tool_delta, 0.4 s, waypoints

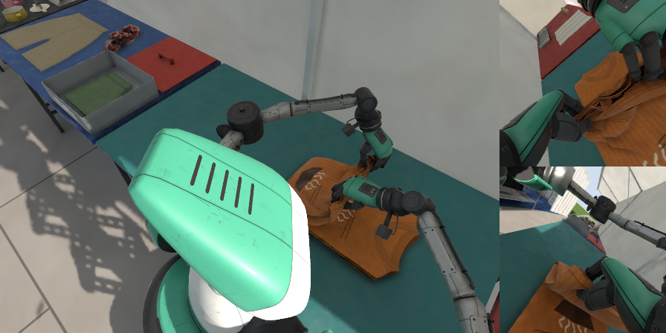R 219 752 471, -25 94 23, -69 -34 63, 2, tips 14 42 122, 22 58 127, 5 59 127, -13 51 122, -28 51 109. L 327 752 611, -14 98 12, -74 -19 64, 1, tips 22 -43 123, 21 -62 127, 3 -56 125, -13 -51 121, -27 -52 109. Base. Camera 902, -4 77 63, 100 5 0

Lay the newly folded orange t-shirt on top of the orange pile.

R500443521492500500498t507537477i496471486m500484492r501499499l500501500 L500448530486500500499t500462476i498529487m501512493r500499500l500500500 B500500500
